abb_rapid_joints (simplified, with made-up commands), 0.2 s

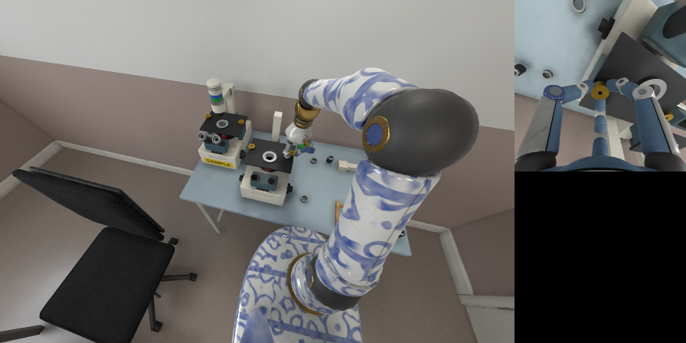R joints -5 16 10 104 1 59 -72, 476 113 196, 0 6 -100, 7 100 6, 20, tips 0 -18 146, 16 9 146, -15 9 146. Torso joints 465. Base. Camera 10 164 717, 55 11 -83, 19 -98 0
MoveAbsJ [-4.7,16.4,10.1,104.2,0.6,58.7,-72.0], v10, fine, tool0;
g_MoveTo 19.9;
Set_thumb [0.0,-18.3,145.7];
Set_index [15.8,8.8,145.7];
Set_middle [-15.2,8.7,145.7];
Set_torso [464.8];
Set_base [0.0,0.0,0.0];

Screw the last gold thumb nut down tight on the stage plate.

MoveAbsJ [-4.7,16.3,10.1,104.2,0.6,58.6,-72.1], v10, fine, tool0;
g_MoveTo 4.8;
Set_thumb [0.0,5.9,132.2];
Set_index [-11.1,-9.5,125.2];
Set_middle [11.3,-9.8,126.2];
